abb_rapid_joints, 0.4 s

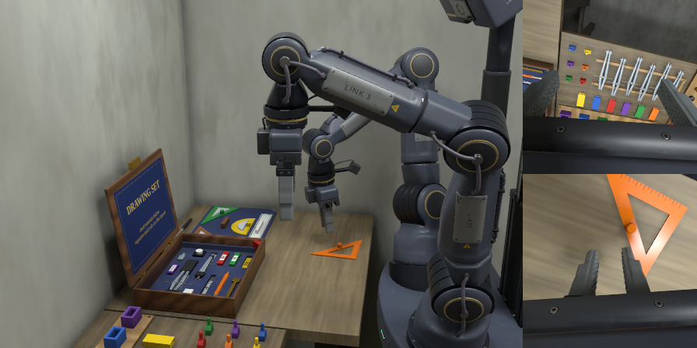R joints -27 3 -18 125 -22 65 6, 293 -219 57, -12 -4 -99, -28 96 -1, 26. L joints -4 5 4 62 -22 114 -1, 375 321 345, 0 0 -100, 0 100 0, 110. Torso joints 333. Base. Camera 341 1212 695, 8 -94 -33, -100 -8 -3
T_ROB_R: MoveAbsJ [-27.1,2.7,-17.6,124.9,-22.2,65.2,6.0], vmax, fine, tool0;
T_ROB_R: g_MoveTo 25.6;
T_ROB_L: MoveAbsJ [-3.9,5.0,3.8,62.1,-22.2,114.1,-1.2], vmax, fine, tool0;
T_ROB_L: g_MoveTo 110.0;
Set_torso [333.3];
Set_base [0.0,0.0,0.0];

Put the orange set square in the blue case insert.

T_ROB_R: MoveAbsJ [-30.1,-0.3,-14.3,130.2,-21.3,65.9,11.7], vmax, fine, tool0;
Set_base [-0.1,0.1,0.0];
